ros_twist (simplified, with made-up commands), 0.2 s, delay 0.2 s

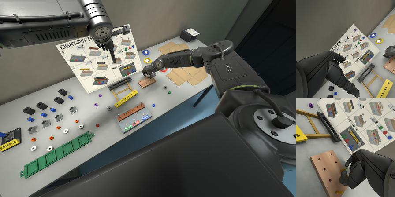R 615 -242 832, 0 0 -100, 85 52 0, 6, tips 15 26 90, 15 53 92, 5 37 62, -8 34 55, -18 33 50. L 567 -47 1120, 0 0 -100, -100 0 0, 81, tips 13 10 103, 18 -89 104, 3 -90 105, -11 -90 102, -24 -88 86. Base. Camera 117 -29 1434, 47 -21 -86, -40 -92 0

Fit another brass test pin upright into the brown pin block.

right_twist: {linear: {x: 0.000, y: 0.004, z: -0.005}, angular: {x: 0.00, y: 0.00, z: 0.00}}
right_gripper: {position: 0.006}
right_thumb: {thumb_x: 0.000, thumb_y: 0.000, thumb_z: 0.000}
right_index: {index_x: 0.000, index_y: 0.000, index_z: 0.000}
right_middle: {middle_x: 0.000, middle_y: 0.000, middle_z: 0.000}
right_ring: {ring_x: 0.000, ring_y: 0.000, ring_z: 0.000}
right_little: {little_x: 0.000, little_y: 0.000, little_z: 0.000}
left_twist: {linear: {x: 0.000, y: 0.000, z: 0.000}, angular: {x: 0.00, y: 0.00, z: 0.00}}
left_gripper: {position: 0.081}
left_thumb: {thumb_x: 0.000, thumb_y: 0.000, thumb_z: 0.000}
left_index: {index_x: 0.000, index_y: 0.000, index_z: 0.000}
left_middle: {middle_x: 0.000, middle_y: 0.000, middle_z: 0.000}
left_ring: {ring_x: 0.000, ring_y: 0.000, ring_z: 0.000}
left_little: {little_x: 0.000, little_y: 0.000, little_z: 0.000}
cmd_vel: {linear: {x: 0.000, y: 0.000}, angular: {z: 0.00}}
